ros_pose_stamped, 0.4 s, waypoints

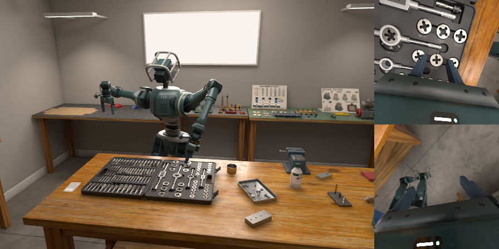R 301 -368 241, 0 1 -100, 0 -100 -1, 110. L 360 455 74, 16 -29 -94, -87 -48 0, 48. Base. Camera 1553 1372 756, -76 -58 -29, -61 79 -1
right_pose: {position: {x: 0.3007, y: -0.3679, z: 0.2407}, orientation: {x: -1.000, y: 0.000, z: 0.000, w: 0.004}}
right_gripper: {position: 0.1100}
left_pose: {position: {x: 0.3601, y: 0.4546, z: 0.0745}, orientation: {x: 0.849, y: -0.500, z: 0.146, w: 0.084}}
left_gripper: {position: 0.0482}
base: {forward: 0.0000, left: 0.0000, turn_left: 0.000}

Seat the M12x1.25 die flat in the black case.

right_pose: {position: {x: 0.3009, y: -0.3678, z: 0.2406}, orientation: {x: -1.000, y: 0.000, z: 0.000, w: 0.004}}
left_pose: {position: {x: 0.3586, y: 0.4509, z: 0.0418}, orientation: {x: 0.850, y: -0.501, z: 0.141, w: 0.080}}
left_gripper: {position: 0.0459}
base: {forward: 0.0001, left: -0.0001, turn_left: 0.000}
